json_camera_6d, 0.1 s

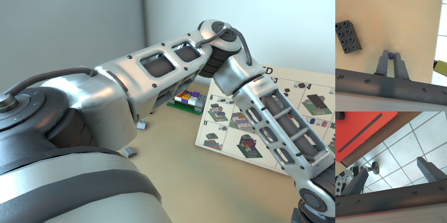R 583 424 -59, 0 76 65, 58 53 -62, 110. L 306 296 324, 33 87 38, -65 49 -58, 14. Base. Head 54 40. Camera 469, 0 -76 -65
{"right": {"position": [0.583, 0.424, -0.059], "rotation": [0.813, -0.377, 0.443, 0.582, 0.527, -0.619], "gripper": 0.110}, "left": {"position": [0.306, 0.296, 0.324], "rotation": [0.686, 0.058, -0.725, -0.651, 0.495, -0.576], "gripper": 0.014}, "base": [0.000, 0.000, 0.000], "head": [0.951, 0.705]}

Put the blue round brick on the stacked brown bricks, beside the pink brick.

{"right": {"position": [0.583, 0.424, -0.059], "rotation": [0.813, -0.377, 0.443, 0.582, 0.527, -0.620], "gripper": 0.110}, "left": {"position": [0.265, 0.274, 0.321], "rotation": [0.716, 0.040, -0.697, -0.614, 0.512, -0.601], "gripper": 0.000}, "base": [0.000, 0.000, 0.000], "head": [0.950, 0.705]}
